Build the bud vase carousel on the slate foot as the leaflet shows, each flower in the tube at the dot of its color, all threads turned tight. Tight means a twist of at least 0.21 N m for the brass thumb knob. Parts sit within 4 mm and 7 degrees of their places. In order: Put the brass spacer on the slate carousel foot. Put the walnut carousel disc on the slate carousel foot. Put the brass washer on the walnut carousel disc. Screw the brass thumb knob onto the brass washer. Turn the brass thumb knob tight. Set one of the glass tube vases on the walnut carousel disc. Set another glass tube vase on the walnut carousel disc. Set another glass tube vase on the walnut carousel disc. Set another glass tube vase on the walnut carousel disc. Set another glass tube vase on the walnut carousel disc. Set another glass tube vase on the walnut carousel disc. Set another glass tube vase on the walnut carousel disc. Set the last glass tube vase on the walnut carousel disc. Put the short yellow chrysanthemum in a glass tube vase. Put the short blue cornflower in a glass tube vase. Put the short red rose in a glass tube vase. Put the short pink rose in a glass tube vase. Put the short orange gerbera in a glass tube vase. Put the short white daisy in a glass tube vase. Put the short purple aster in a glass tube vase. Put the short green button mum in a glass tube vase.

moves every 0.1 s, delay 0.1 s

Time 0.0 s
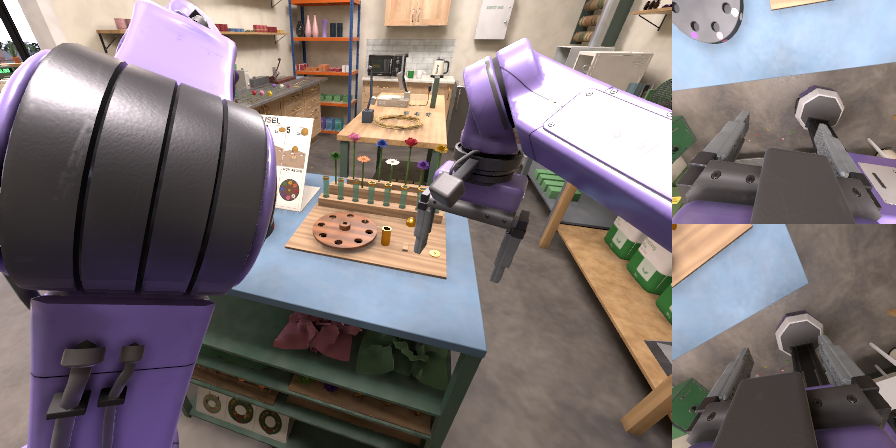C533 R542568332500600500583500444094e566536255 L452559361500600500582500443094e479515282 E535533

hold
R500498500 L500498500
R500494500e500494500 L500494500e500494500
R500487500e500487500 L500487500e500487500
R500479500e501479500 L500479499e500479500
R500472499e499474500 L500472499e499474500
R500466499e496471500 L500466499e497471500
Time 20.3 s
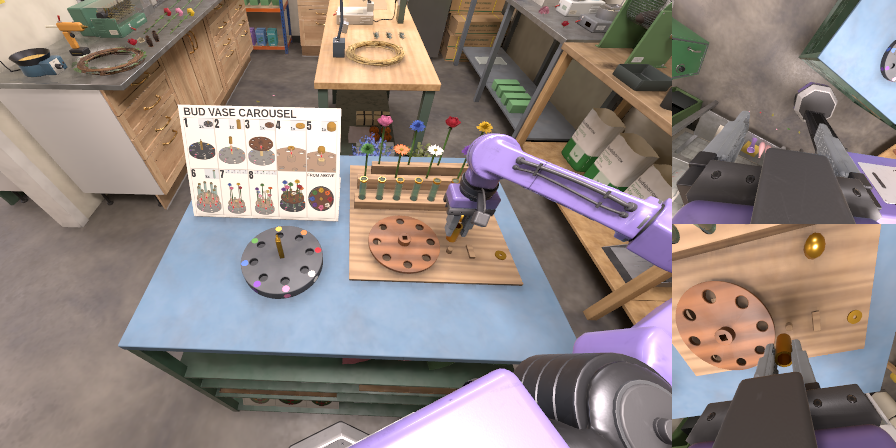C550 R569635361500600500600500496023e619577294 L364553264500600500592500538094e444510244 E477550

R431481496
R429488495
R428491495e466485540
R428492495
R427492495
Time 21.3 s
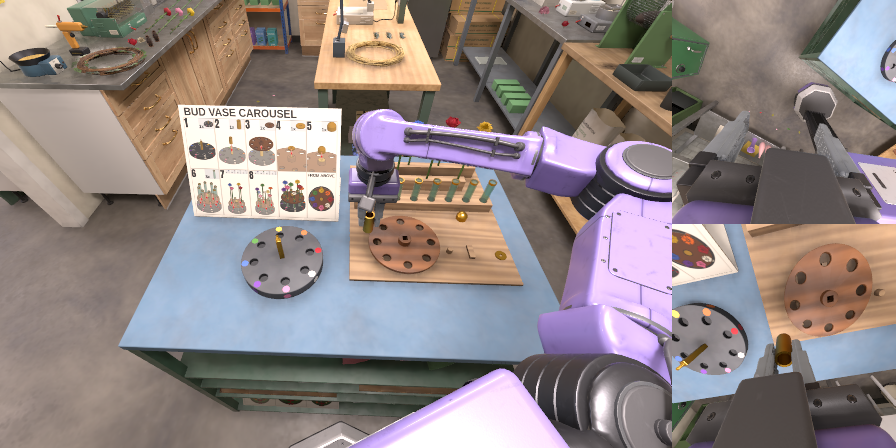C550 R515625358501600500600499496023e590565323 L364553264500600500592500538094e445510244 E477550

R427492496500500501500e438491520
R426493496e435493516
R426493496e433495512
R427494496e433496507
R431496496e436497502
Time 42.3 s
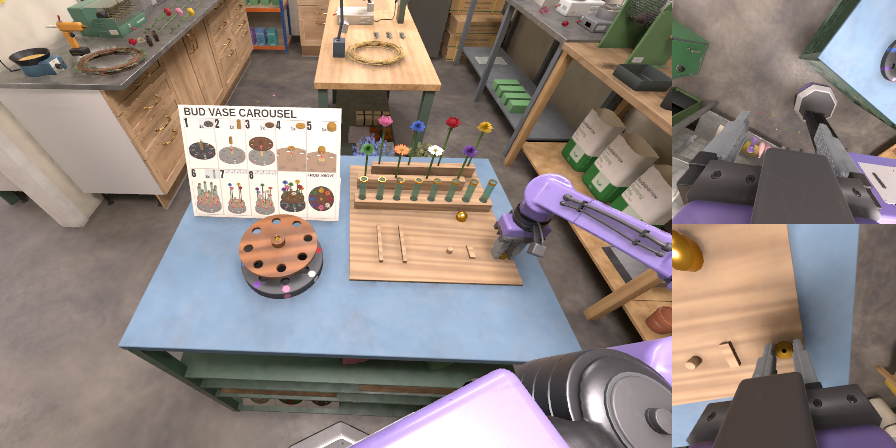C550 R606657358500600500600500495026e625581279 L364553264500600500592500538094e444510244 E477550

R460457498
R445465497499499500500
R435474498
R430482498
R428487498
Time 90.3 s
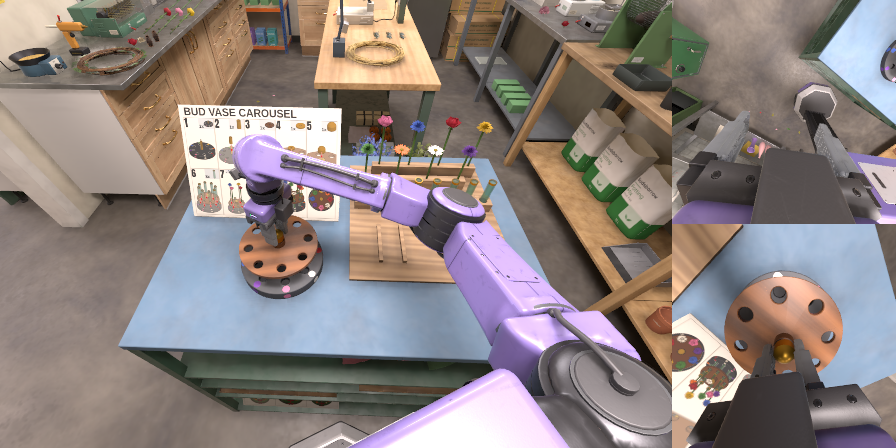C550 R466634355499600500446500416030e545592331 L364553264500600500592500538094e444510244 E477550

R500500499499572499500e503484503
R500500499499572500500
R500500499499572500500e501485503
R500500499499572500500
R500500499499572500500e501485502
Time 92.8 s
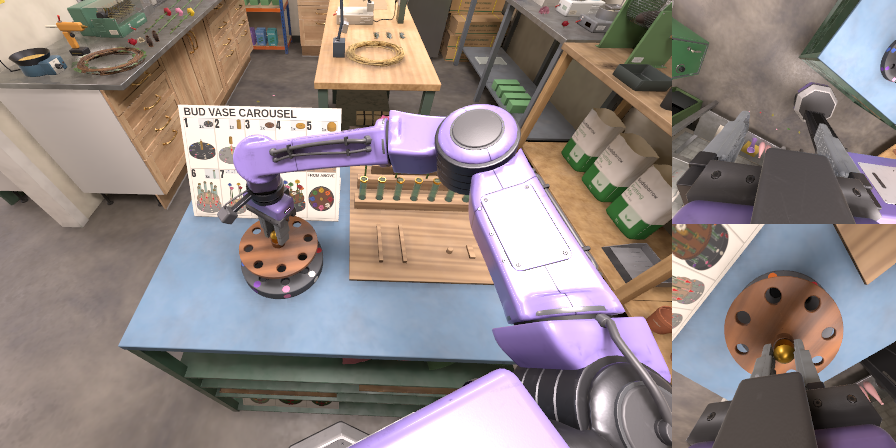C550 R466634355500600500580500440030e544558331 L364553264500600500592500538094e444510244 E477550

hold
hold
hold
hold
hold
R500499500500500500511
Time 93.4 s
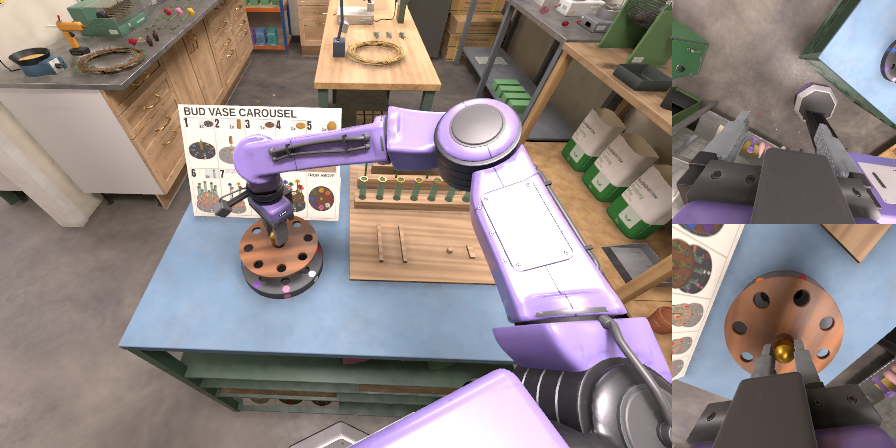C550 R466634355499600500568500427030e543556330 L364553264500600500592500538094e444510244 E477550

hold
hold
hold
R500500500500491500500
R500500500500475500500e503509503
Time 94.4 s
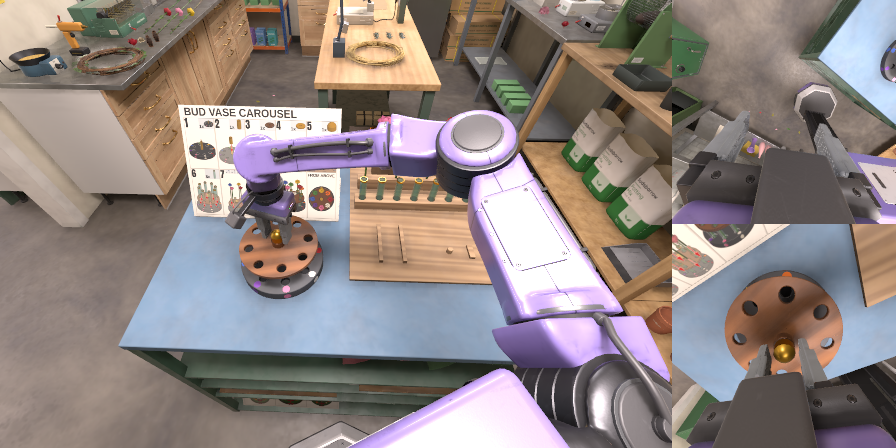C550 R466634355500600499597500476041e544560331 L364553264500600500592500538094e445510244 E477550

R500500500500459500500
R500500500500472500500
hold
hold
hold
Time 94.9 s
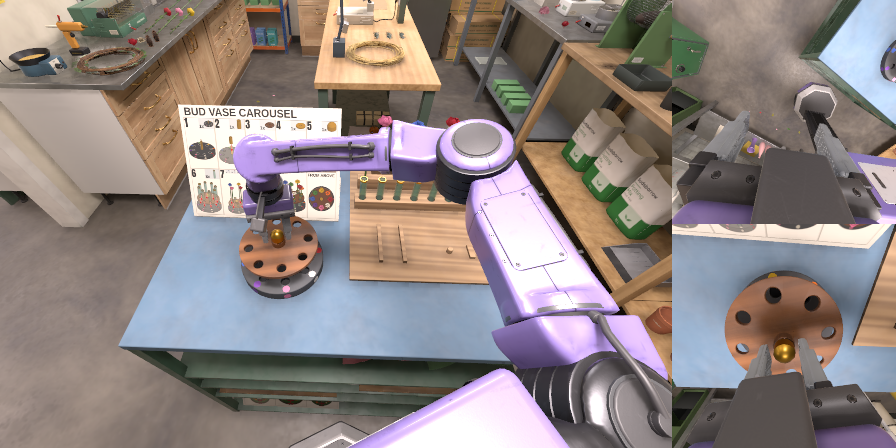C550 R466634355500600499598500521041e545564332 L364553264500600500592500538094e445510244 E477550

R500500500500499501460
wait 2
R500500500500500500500
R500500500500502500500e501502500
R500500500500505500500e501501500
R500500500500508500500e501501500
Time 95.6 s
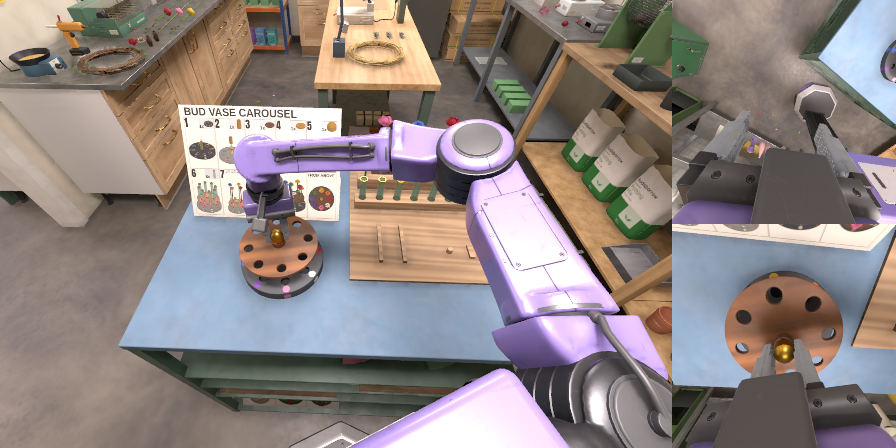C550 R466634355500600499598500522029e545564332 L364553264500600500592500538094e445510244 E477550

R500500500500510500500
R500500500500510500500
R500500500500508500500
R500500500500506500500
hold
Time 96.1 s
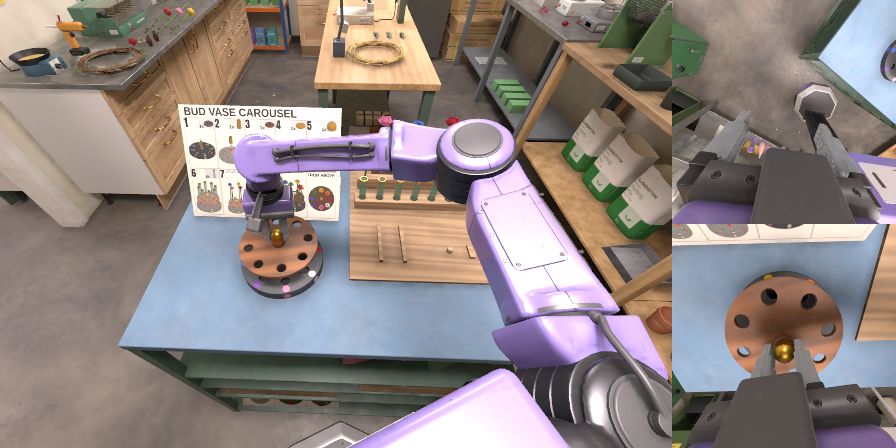C550 R466634355500600500599500511029e545564332 L364553264500600500592500538094e444510244 E477550

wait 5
R500501500
hold
hold
R500501500500504500500
R500501500500508500500
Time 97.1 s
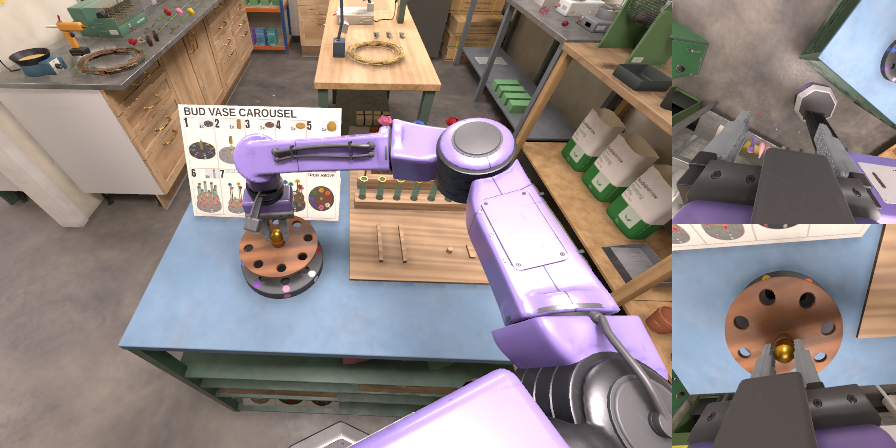C550 R466634355500600500600500508029e545563332 L364553264500600500592500538094e444510244 E477550

R500501500500509500500
R500501500500508500500
hold
hold
hold
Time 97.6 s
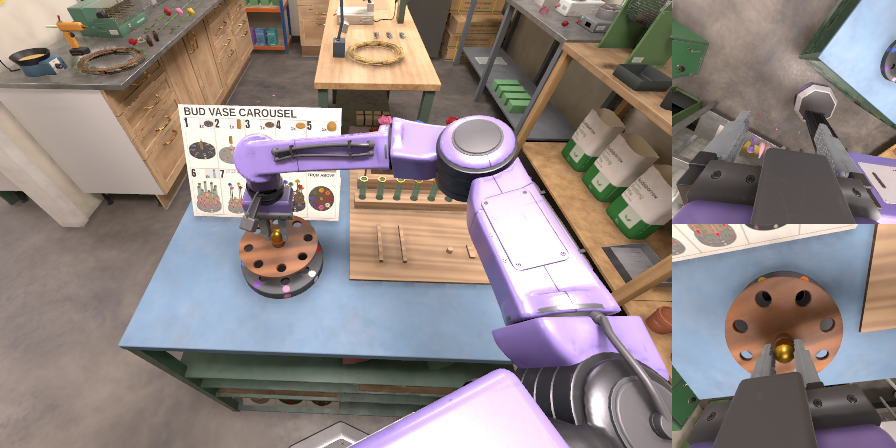C550 R466634355500600500600500500029e545562332 L364553264500600500592500538094e444510244 E477550

hold
R500501500500504500500
R500501500500508500500
R500501500500511500500e500500500
R500501500500512500500
R500501500500510500500
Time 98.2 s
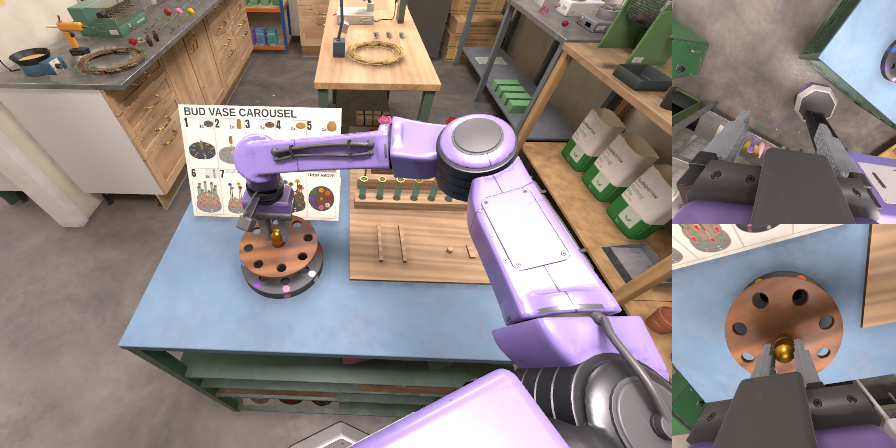C550 R466634355500600500600500492029e545562332 L364553264500600500592500538094e444510244 E477550

R500501500500508500500
hold
hold
hold
hold
R500501500500502500511
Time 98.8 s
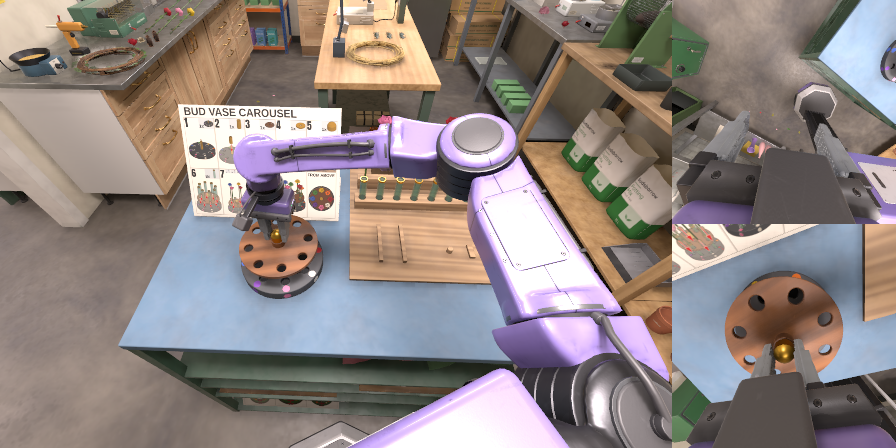C550 R466634355500600500599500485029e545562332 L364553264500600500592500538094e444510244 E477550

hold
R500497500500501500500
R500483500
R501467500
R505451504500499500500e507480496
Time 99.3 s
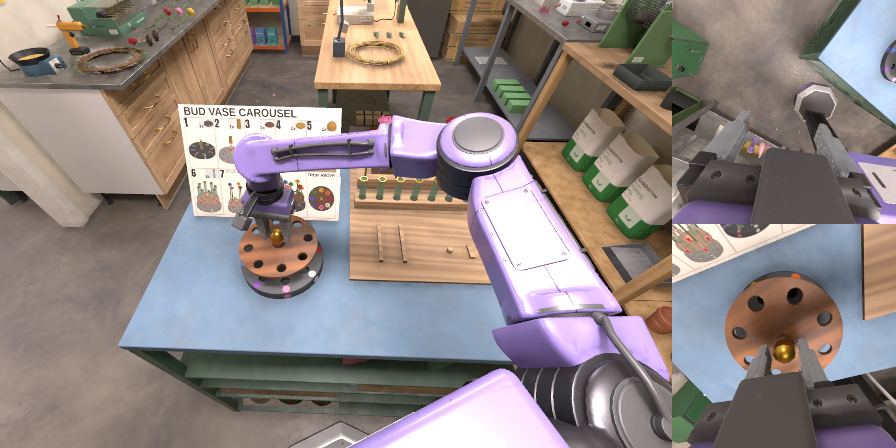C550 R466633355500600500599500483040e545561331 L364553264500600500592500538094e444510244 E477550

R511443511500498500494e511478495
R524449523500497500500e518484497
R536463535500497500500e524491499
R545482543500497500500e528502502
R550498549500497500500
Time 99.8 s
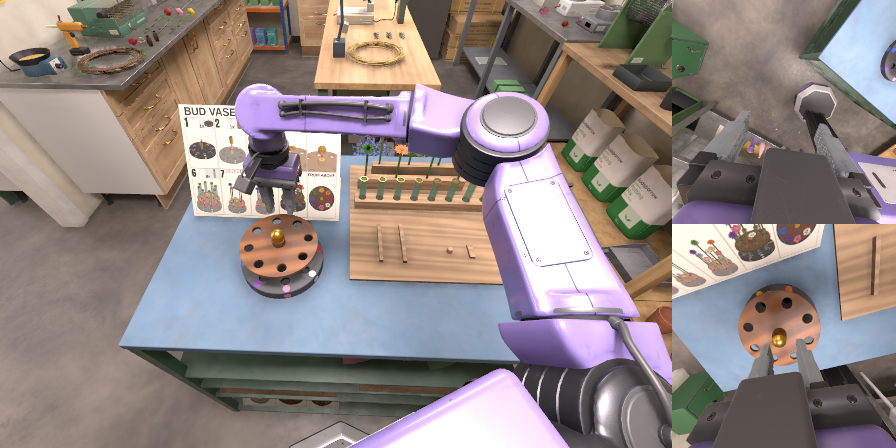C550 R472614361500600500599500486034e550554331 L364553264500600500592500538094e445510244 E477550

R552509550500497500500
R552515551500497500500
R552517550500497499500e519518503
R552517550500497499500e515520503
R552517550500497499500
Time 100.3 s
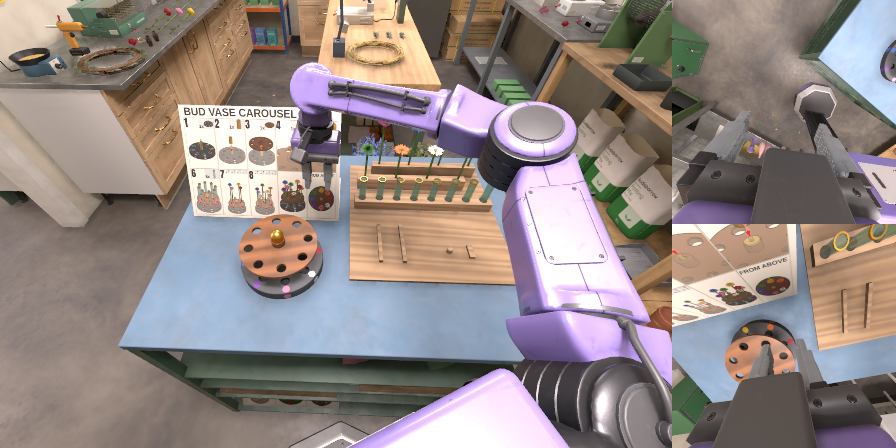C550 R491616380499600500600501490034e560558331 L364553264500600500592500538094e444510244 E477550

R552518550501497500500
R551520549501497500500
R548522546501497500500
R537524536
R525523525
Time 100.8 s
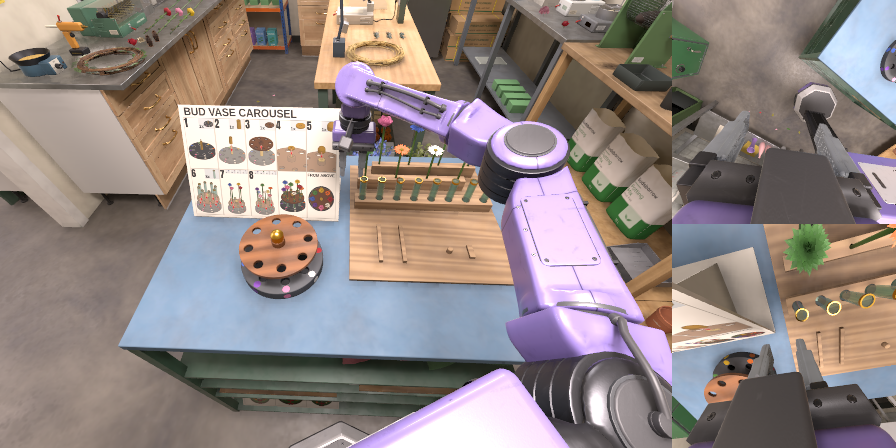C550 R511624399499600499600501494034e562565333 L364553264500600500592500538094e444510244 E477550

R513518514
R506510506
R502504502
hold
R500501500500499500500
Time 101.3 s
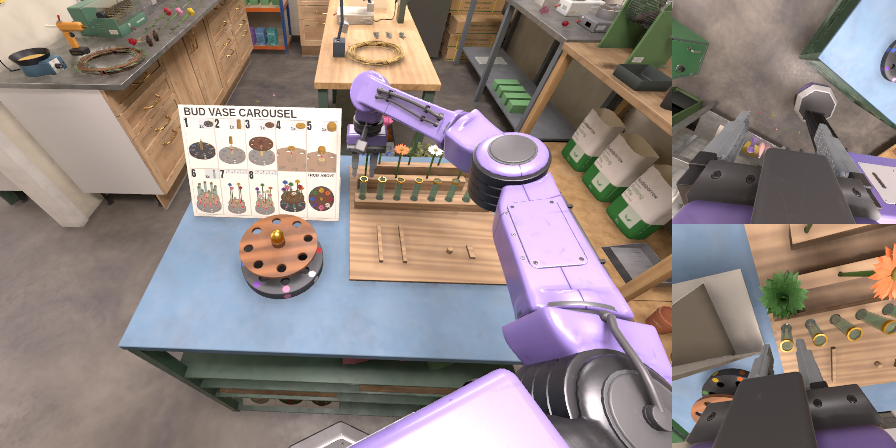C550 R518630406500600500600500495034e560569333 L364553264500600500592500538094e445510244 E477550

Re500503500
hold
R500500500
hold
hold
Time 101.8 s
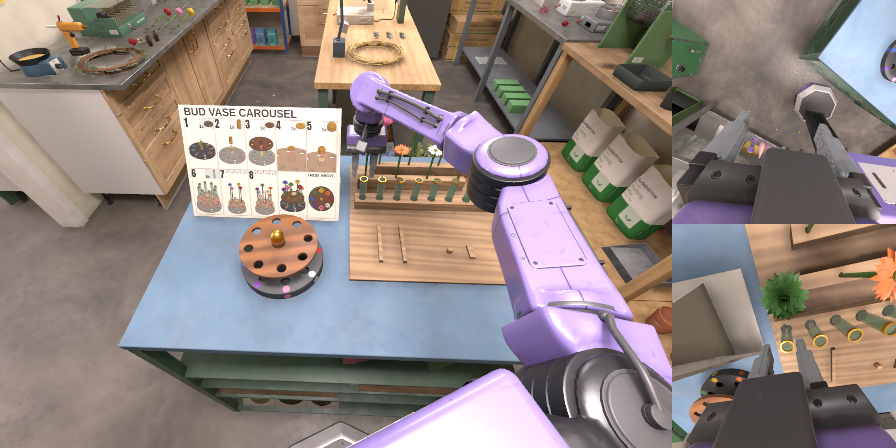C550 R518630406500600500600500496034e560570333 L364553264500600500592500538094e445510244 E477550

R501509498
R502518496
R503525496
R502525497
R502518498
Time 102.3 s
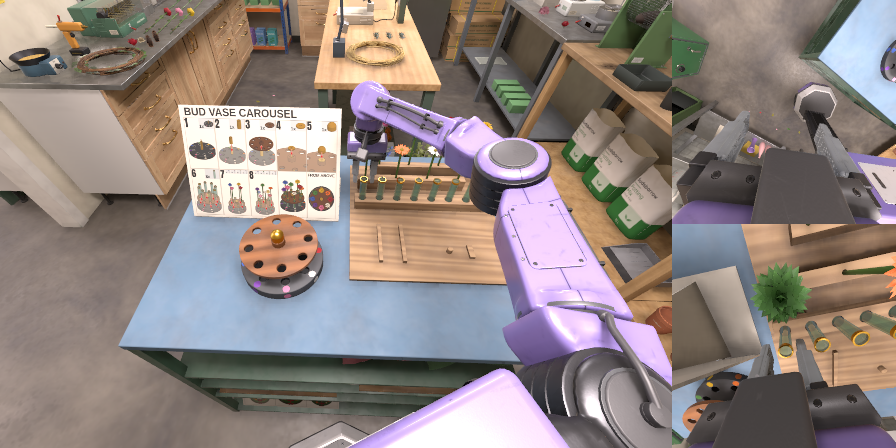C550 R518636405500600500600500496034e561571333 L364553264500600500592500538094e445510244 E477550

hold
R500504499
R499501499500500500480
hold
R500500500
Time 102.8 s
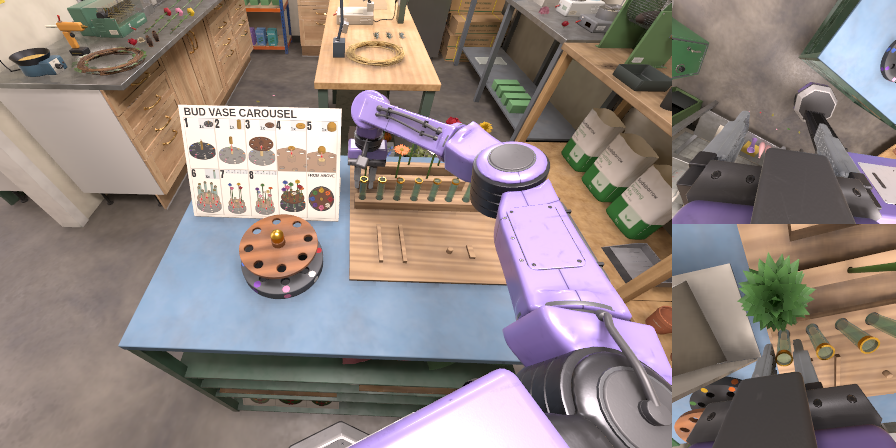C550 R519639404500600500600500496019e562573333 L364553264500600500592500538094e445510244 E477550

hold
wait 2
R500483500e502497500
R499465500
R495445498
R489436493
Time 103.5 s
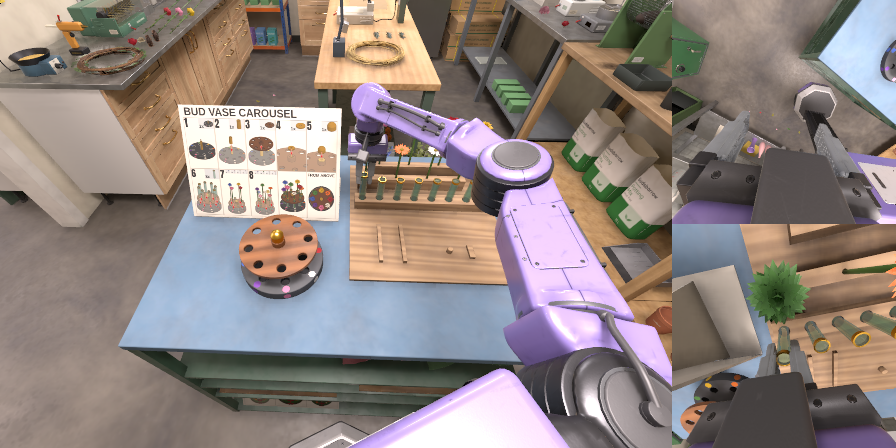C550 R519633404500600500600500496019e562572333 L364553264500600500592500538094e444510244 E477550

R475438485
R461448476e489475497
R448466469e484482498
R440481465e480488499
R435493462e475491499
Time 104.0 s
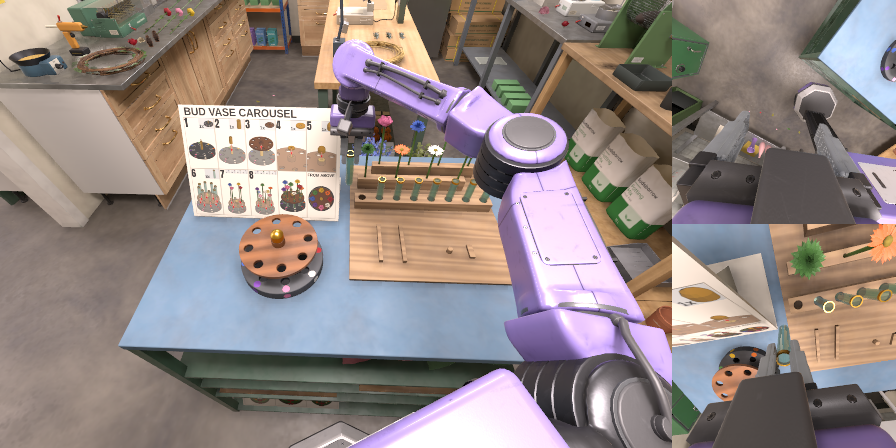C550 R506613397500600500600500496019e560562332 L364553264500600500592500538094e444510244 E477550

R434500461e471493499
R433503461e467496498
R433504461e463498497
R433505460e460499495
R436506462e460500493
